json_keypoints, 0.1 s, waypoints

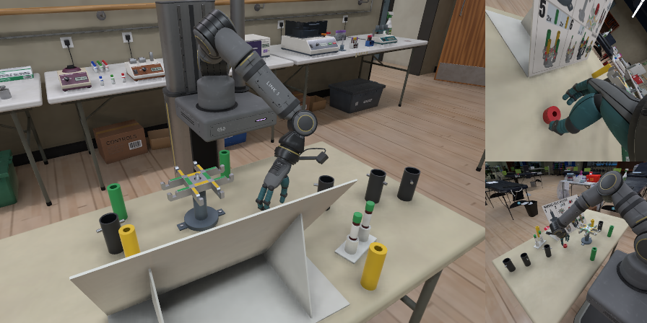R 515 -65 48, 0 0 -100, 21 -98 0, 46, tips 13 10 105, 18 69 105, 3 68 105. Base. Camera 1035 -455 542, -75 43 -49, 50 86 -1
{"arm": {"points": [514.9, -65.5, 168.2, 508.4, -33.0, 48.3, 522.4, -97.5, 48.2], "thumb": [12.8, 9.8, 104.7], "index": [17.6, 68.9, 105.1], "middle": [3.1, 68.0, 105.5]}, "base": [0.0, 0.0, 0.000]}

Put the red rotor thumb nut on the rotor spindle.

{"arm": {"points": [512.9, -66.2, 137.9, 507.6, -39.3, 17.9, 519.2, -92.5, 17.8], "thumb": [12.8, 15.9, 104.8], "index": [17.5, 62.3, 105.1], "middle": [3.1, 61.5, 105.5]}, "base": [0.1, 0.0, 0.000]}
